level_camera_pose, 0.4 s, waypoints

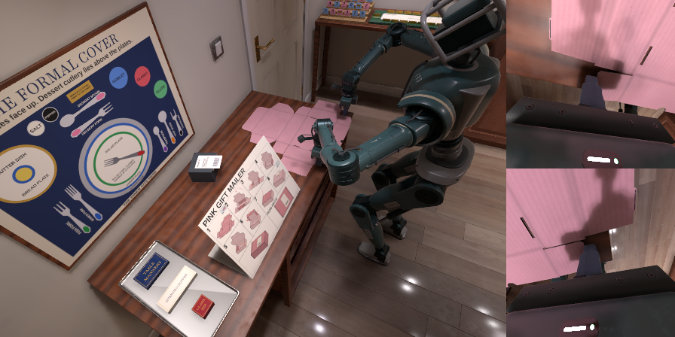R 372 965 1158, 1 100 3, 48 -3 88, 0. L 186 947 816, -1 100 -1, 47 2 88, 0. Base. Camera 978, -9 76 65, 99 11 0
R593741539501600503548497588000 L547737454499600499547502588000 B500500500

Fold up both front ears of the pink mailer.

R593742539500600501548499588000 L552727464500600500547500588000
